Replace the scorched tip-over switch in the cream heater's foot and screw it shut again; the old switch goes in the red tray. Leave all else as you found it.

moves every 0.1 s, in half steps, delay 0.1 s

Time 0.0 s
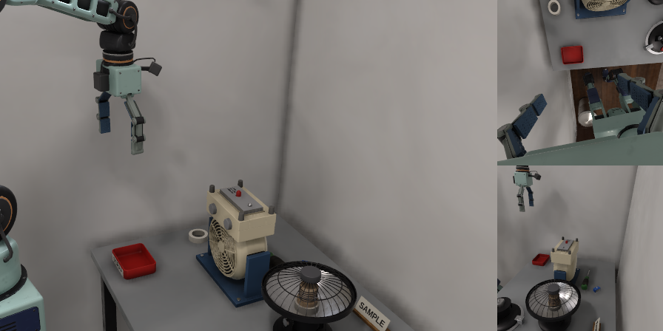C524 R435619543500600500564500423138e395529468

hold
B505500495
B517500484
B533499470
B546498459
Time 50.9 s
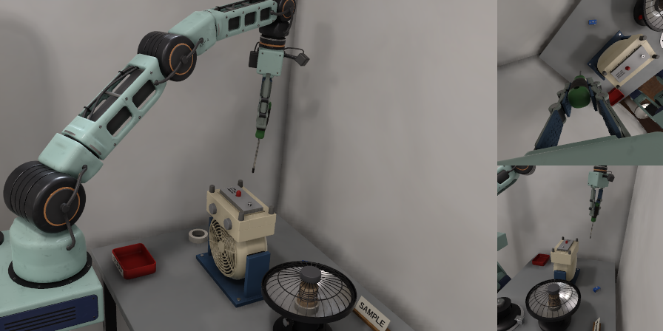C524 R515618592494600499487498401030e462565529

R513610497501586513500
R515622489503582513500
R513622487506574511500
R511614486506564510500
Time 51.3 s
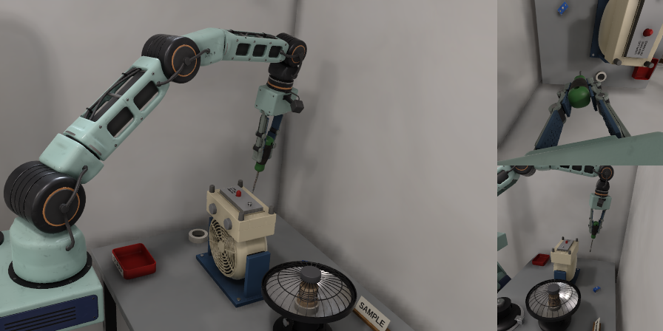C524 R518643592485599506431495428030e464566528

R508606490507554508500
R506592493503532503500
R503576497502514500500
R500554500
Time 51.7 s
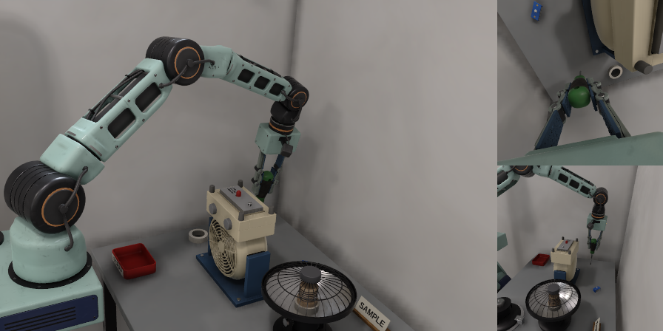C524 R520663590484598515412493453030e466567527

R498534500500500500509
R500514500
R503504497
R514510483499500504500
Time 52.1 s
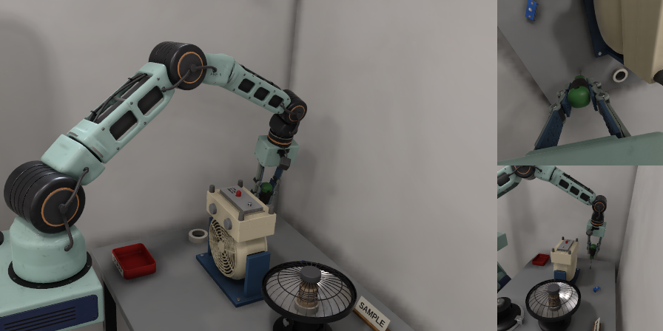C524 R520672590484598516411493455031e467570528

R526520465498500508500
R533532454498500510500
R534540450498500510500
R530548449498500508500
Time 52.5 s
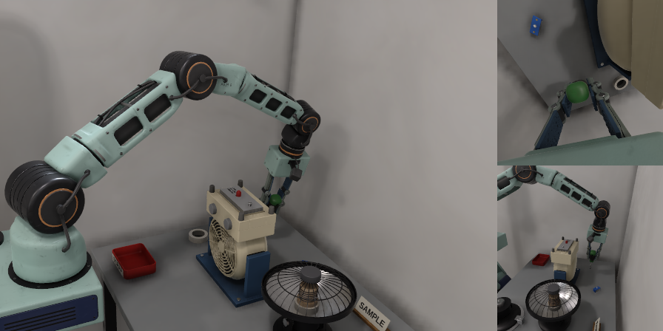C524 R526677582479597514412487455031e473574526

R524552448
R516556454502502502500
R511560459e518518492
R507562467502500500500e513520497
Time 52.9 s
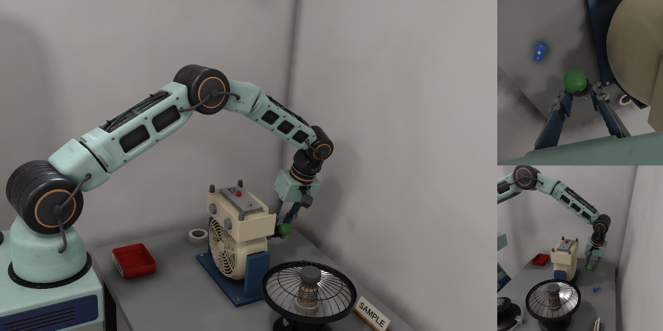C524 R530689571475596515412484455031e480579523

R504560474
R500552480502500500500
R499538487
R499522494
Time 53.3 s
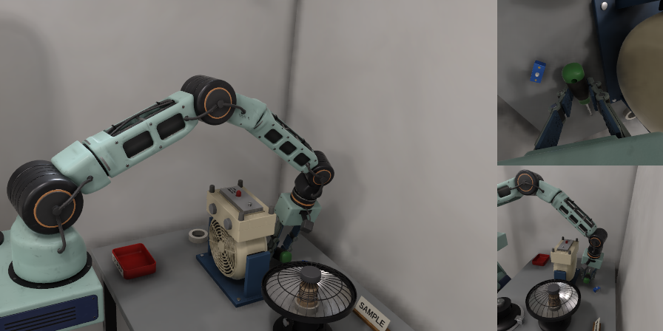C524 R531701565475595516412484455031e483584522

hold
hold
hold
hold
R500500500500500500510
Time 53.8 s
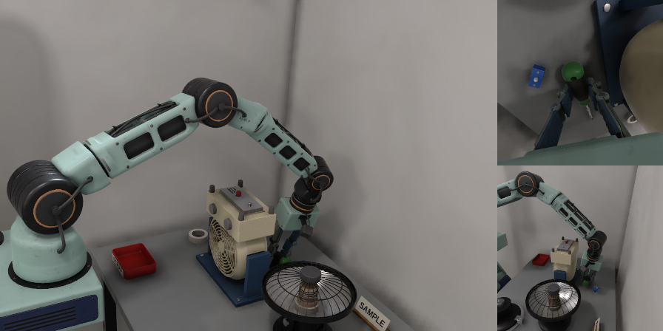C524 R531703565475595516412484455031e484586522

hold
hold
hold
hold
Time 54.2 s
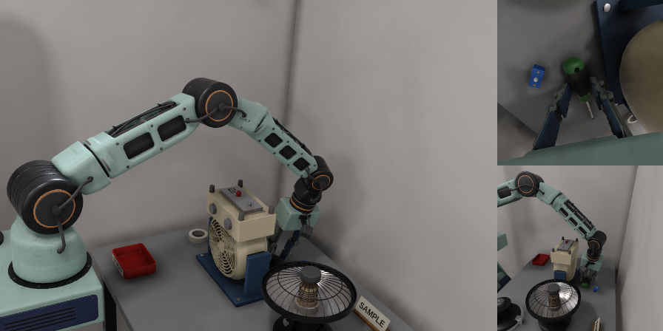C524 R531703565475595516412484455041e484586522

R500500500500500500492
hold
hold
hold
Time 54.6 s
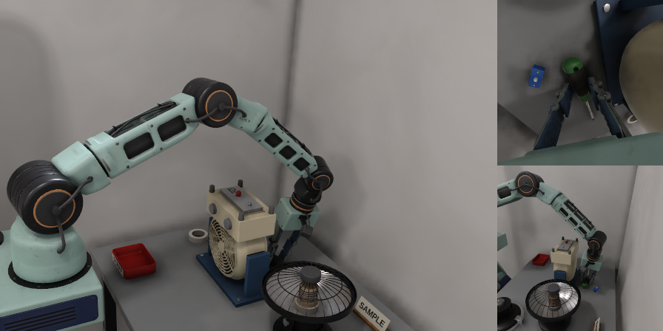C524 R531703565475595516412484455034e484586522

R500500500500500500497
hold
hold
R500500502500500500517
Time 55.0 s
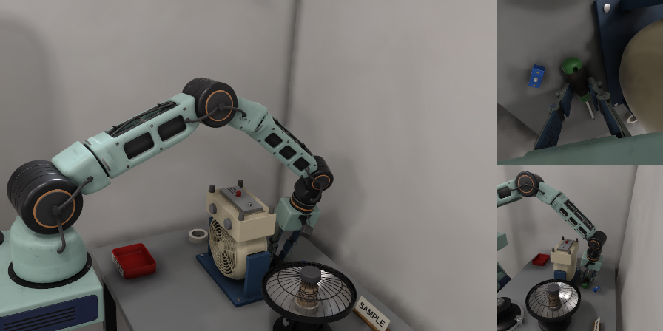C524 R531703565475595516412484455033e484586522

hold
R500500500
hold
R500486500
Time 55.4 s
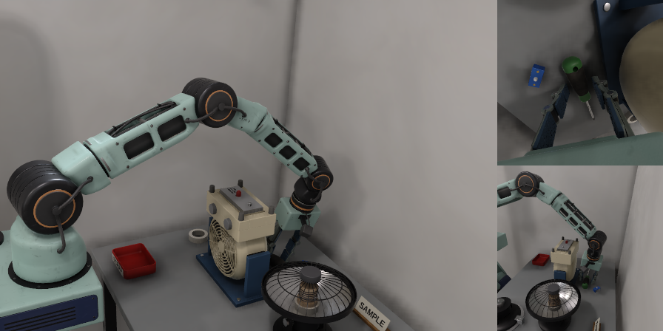C524 R531703565475595516412484455050e484586522

R500464500
R500436500500500500520
R498412500
R500396500
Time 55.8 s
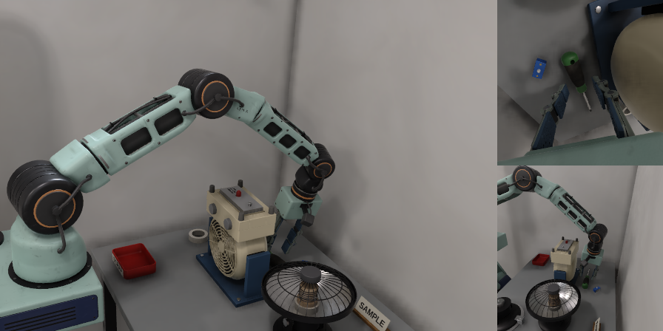C524 R531695565475595516412485455052e482581521

R500384498
R500376498
R500378500
R498378500
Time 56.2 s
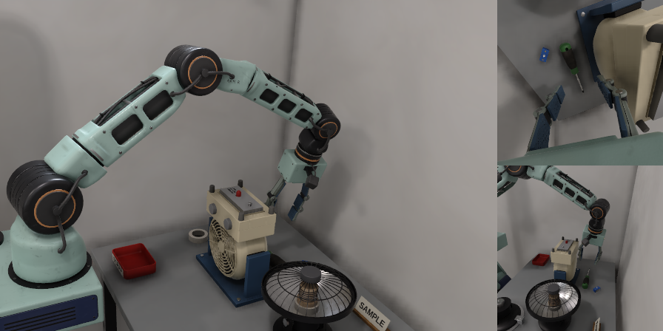C524 R531667565475596516412485455070e476568517

R493380496498500500500
R471396483493498492500
R436426465487496483500
R413458450485496476500
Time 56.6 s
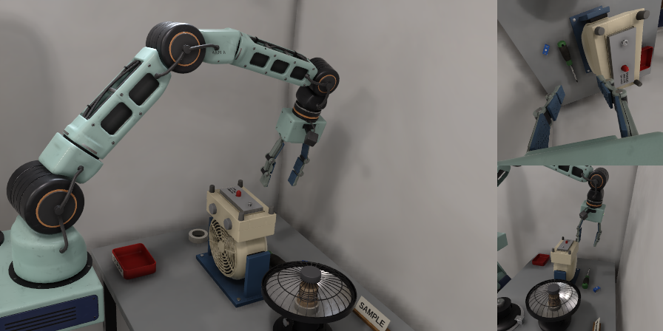C524 R526643562480597513411488455070e467557513

R405476446483494474500
R419488451484494478500
R440494466489496483500
R467498481494496490500
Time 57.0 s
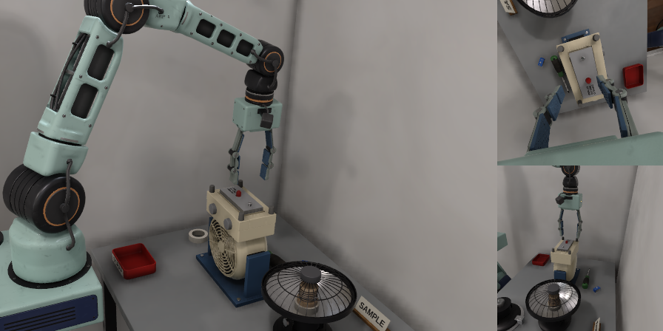C524 R507637552498600503412499453070e443539504

hold
R498502500498500502500
hold
hold
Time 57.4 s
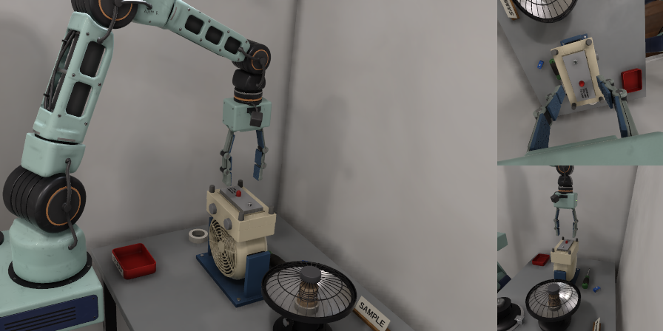C524 R504638550500600501412501452070e438536501

R500520500
R500542500
R500548500
R500542502
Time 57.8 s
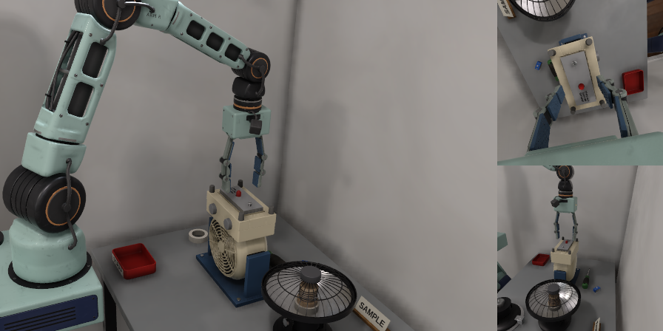C524 R504643550500600500412500452070e439537502

R500532500
R500524500
R500512500
R500504500500500500460
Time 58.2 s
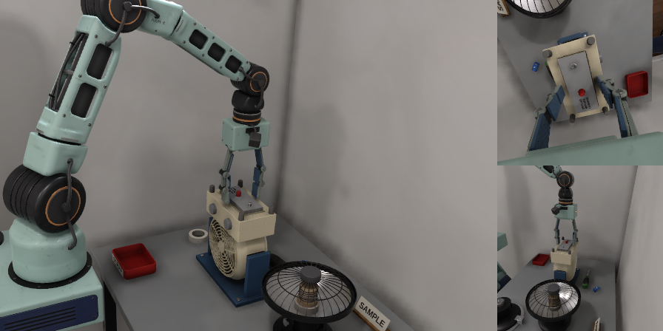C524 R504650550500600500412500452070e441538505

R500500500500500500460
R500498500500500500460
R500498500500500500460
R500500500500500500460
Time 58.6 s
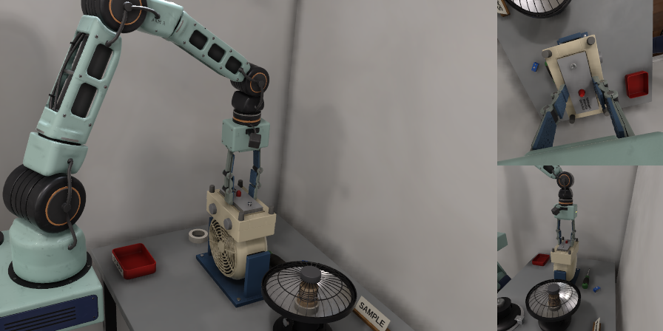C524 R504650550500600500412500452051e441539505

R500500500500500500490
R500500500500500500490
R500500500500500500490
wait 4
R500498500
R500494500
R500490500
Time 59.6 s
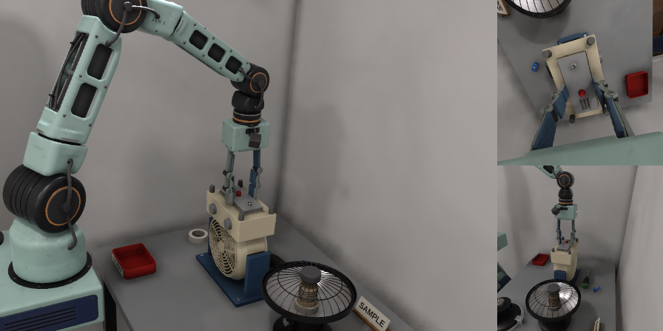C524 R504650550500600500412500452051e441539505

R500490500
R500492500
hold
hold
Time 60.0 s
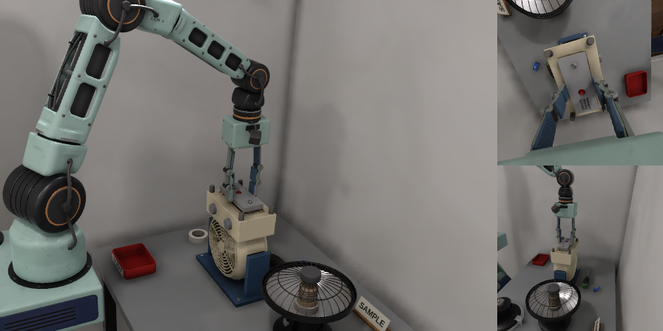C524 R504648550500600500412500452051e441538504

hold
R500474502
R495450497
R464450476
R430468454
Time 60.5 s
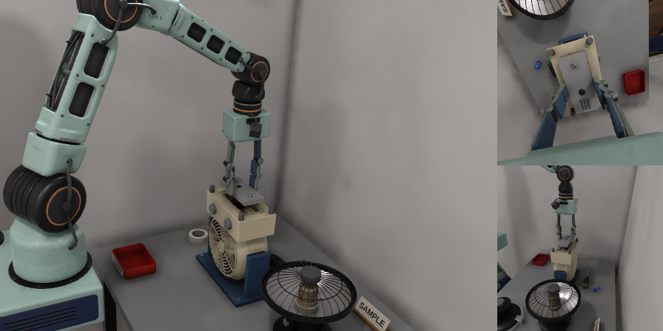C524 R504642550500600500412500452051e439537502

R407484439
R402502433
R409538439
R421572448498500502500
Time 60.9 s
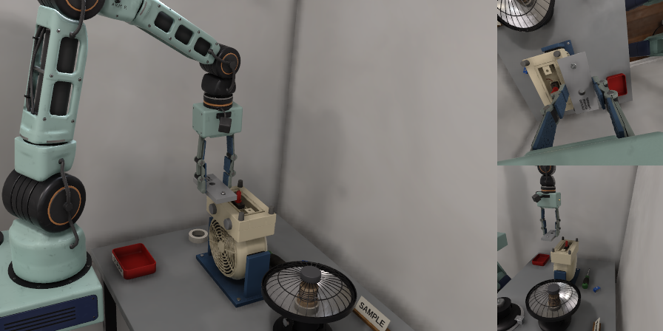C524 R489638540501600501412501452051e426530486

R443600463
R464612476
R477620485
R486624491
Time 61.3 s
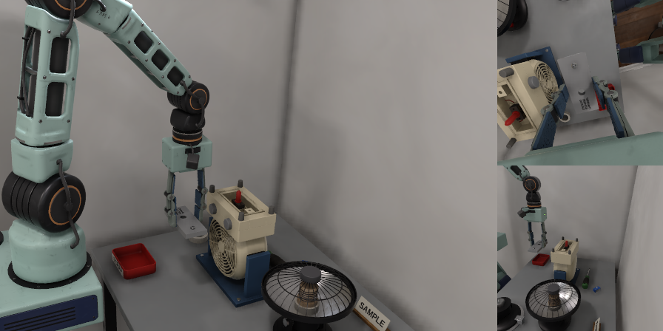C524 R473659530500600500412500452051e425530485

R493620494
R495618495
R498600500
R500578500
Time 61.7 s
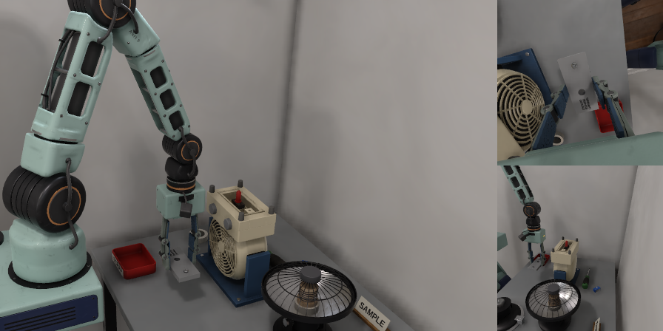C524 R470683528500600499412500452051e439538505

R500560500
R500544500
R500532500
R500522500
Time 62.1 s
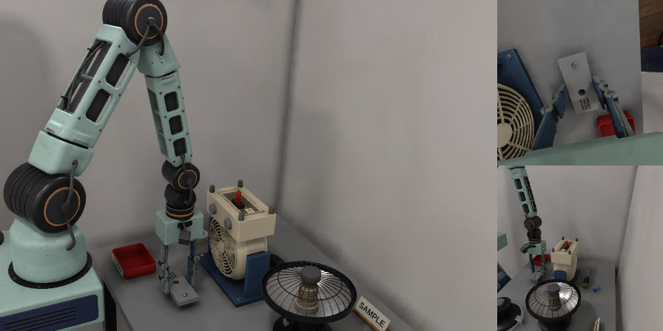C524 R470699528500600500412500452051e450546514

R500510502
hold
hold
R500500500500500500515
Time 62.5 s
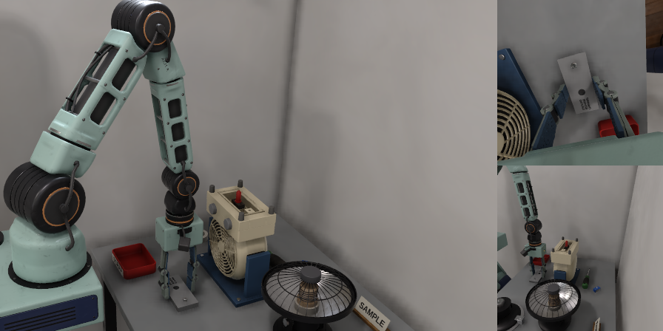C524 R470704528500600500412500452051e452548516

hold
hold
hold
R500494498
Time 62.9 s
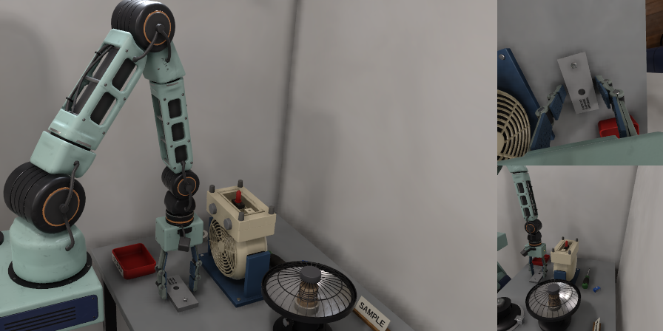C524 R470704528500600500412500452066e452548516

R500472498
R500446500500500500482
R500416502500494500500
R500394500500486500500
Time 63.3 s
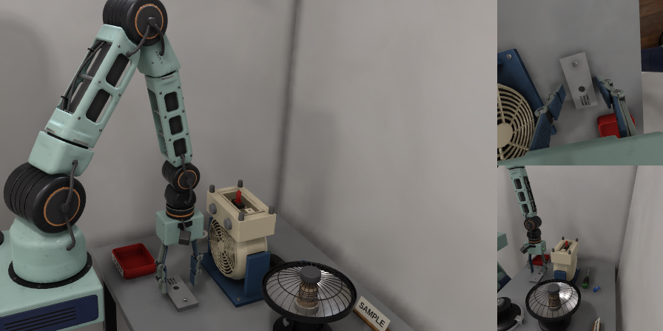C524 R470697528500600500412500452066e447544512

R500378500500478500500
R502374500500472500500
R509370506498464500500
R518374512498454502500
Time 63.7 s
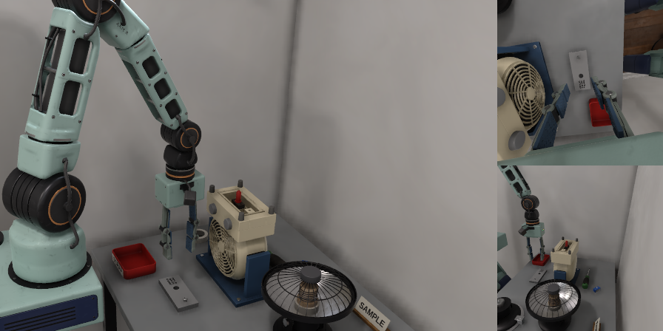C524 R470672528501600501421501439048e430532493

R539388529498436502500
R560410546498420500500
R577432560498408500500
R582456565500406502500
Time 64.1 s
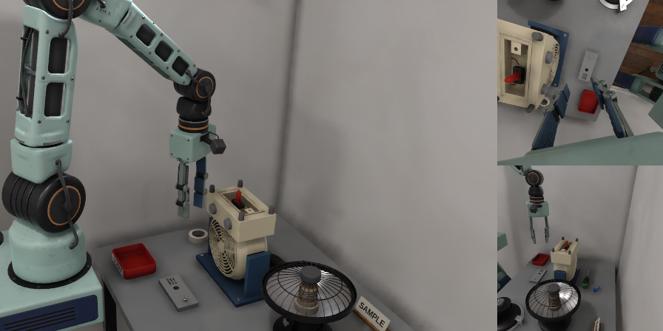C524 R478647534501600501457501410048e424530483

R589474569500404500500
R587486568500408500500
R567494551500428500500
R545500537502450498500
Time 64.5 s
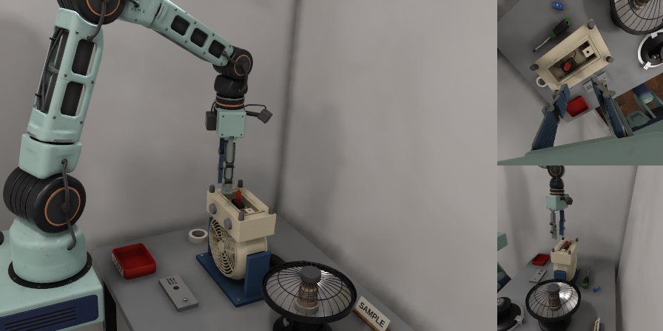C524 R494640546500600500518500402048e436534497

R524500520502474498500
hold
hold
hold
